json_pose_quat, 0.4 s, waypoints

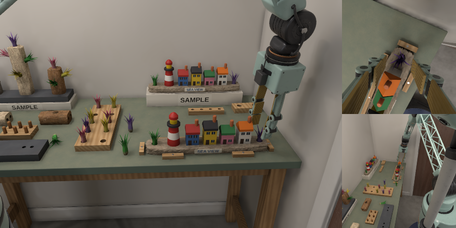R 843 -273 89, 10 14 -98, -52 -84 -17, 63. Base. Camera 55 -567 544, 67 58 -46, 66 -76 -1
{"arm": {"position": [0.843, -0.273, 0.089], "rotation": [0.082, -0.958, 0.273, -0.029], "gripper": 0.063}, "base": [0.000, 0.000, 0.000]}

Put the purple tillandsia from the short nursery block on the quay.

{"arm": {"position": [0.843, -0.273, 0.114], "rotation": [0.079, -0.958, 0.274, -0.027], "gripper": 0.083}, "base": [0.000, 0.000, -0.001]}
